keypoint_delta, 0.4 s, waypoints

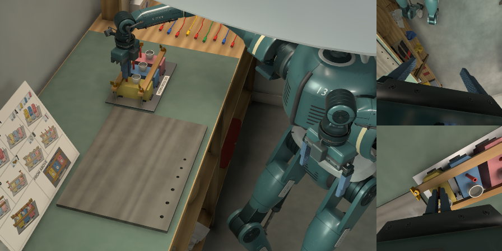R -174 1242 1667, 0 100 0, 49 0 87, 6. L 350 991 954, 0 100 0, 57 0 -82, 110. Base. Camera 1336, 2 66 75, 100 -4 0

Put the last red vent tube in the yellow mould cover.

R500507500502500503498500496 B500500500
